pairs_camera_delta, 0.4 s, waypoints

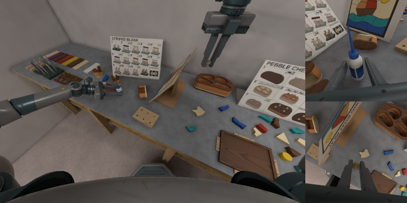R 234 -164 434, 0 62 79, 100 3 -3, 20. L -232 -75 734, 82 -1 58, 41 72 -56, 52. Base. Head 0 52. Camera 579, 0 -62 -79

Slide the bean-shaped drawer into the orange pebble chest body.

R: position x=+0 y=+0 z=+0 grip=-20 | L: position x=-39 y=-9 z=-46 rotation rx=-1.1 ry=-1.1 rz=+2.3 | base forward=+0 left=+0 turn_left=+0.0
